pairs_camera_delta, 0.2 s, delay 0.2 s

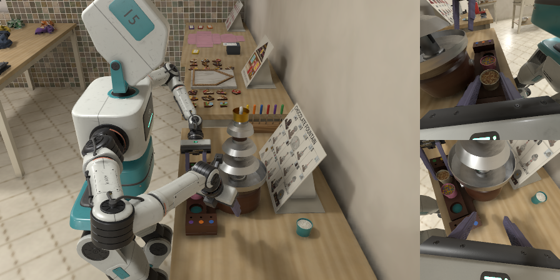R 51 223 1143, 25 51 83, 87 26 -42, 80. L -56 152 1411, 3 87 -48, -100 2 -3, 55. Base. Camera 910, 0 -86 -51

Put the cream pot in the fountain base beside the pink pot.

R: position x=+90 y=+7 z=-10 rotation rx=+4.9 ry=+3.9 rz=-1.2 | L: position x=+0 y=-1 z=+0 grip=+19
